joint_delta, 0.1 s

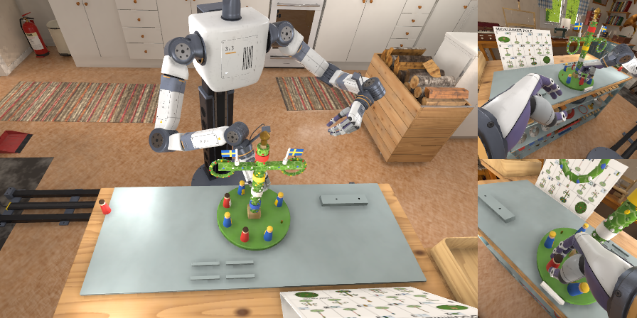R joints 26 27 -36 114 21 -80 56, 539 -94 89, 3 30 -95, 100 -9 0, 17, tips 15 28 125, 25 60 126, 6 62 125, -10 43 57, -22 42 52. L joints 23 50 -10 100 104 -75 0, 493 229 215, -30 -65 -70, -84 53 -13, 36, tips 15 -21 125, 24 -73 125, 6 -72 125, -10 -40 66, -22 -39 59. Torso joints 736. Base. Camera 1055 -495 891, -60 34 -72, 45 89 4

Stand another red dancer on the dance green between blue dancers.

R497500500499497504501485t501509498i499494498m500498499r500500500l501500500 L500500500500500500500499t500499500m500500500r500500500l500500500 B500500500
